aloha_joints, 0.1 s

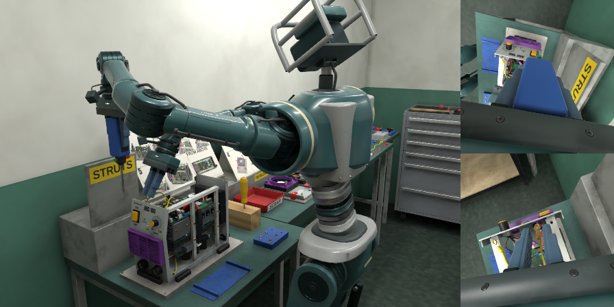R joints 87 -22 -90 54 -89 57 -8, 437 301 1070, 7 53 -84, 99 -12 0, 17. L joints 122 60 -101 86 -75 107 -62, 461 372 1236, 0 -1 -100, 100 2 0, 43. Torso joints 489. Base. Camera -421 1026 1480, 59 -77 -26, -80 -60 -2
[2.123, 1.042, -1.769, 1.506, -1.301, 1.869, -1.076, 0.39, 1.519, -0.378, -1.566, 0.945, -1.546, 0.999, -0.147, 0.15, 0.489, 0.000, 0.000, 0.000]

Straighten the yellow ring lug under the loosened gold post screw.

[2.125, 1.041, -1.768, 1.506, -1.300, 1.871, -1.075, 0.30, 1.512, -0.394, -1.561, 0.912, -1.530, 1.018, -0.198, 0.15, 0.489, 0.000, 0.000, 0.000]
